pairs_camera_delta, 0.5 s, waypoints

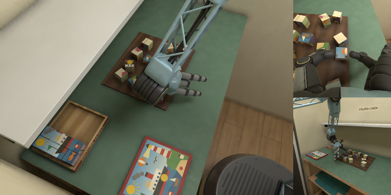R 107 -92 856, 34 -22 91, 90 37 -24, 41, tips 0 -33 158, 30 123 158, 0 31 160, -30 125 157. Camera 738, 1 -54 -84

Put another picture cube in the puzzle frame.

position x=+1 y=+8 z=+17 rotation rx=+0.0 ry=+0.3 rz=+0.4 grip=-4 thumb thumb_x=+0 thumb_y=+4 thumb_z=+0 index index_x=+0 index_y=+2 index_z=-1 middle middle_x=+0 middle_y=-3 middle_z=+0 ring ring_x=+0 ring_y=+0 ring_z=+0
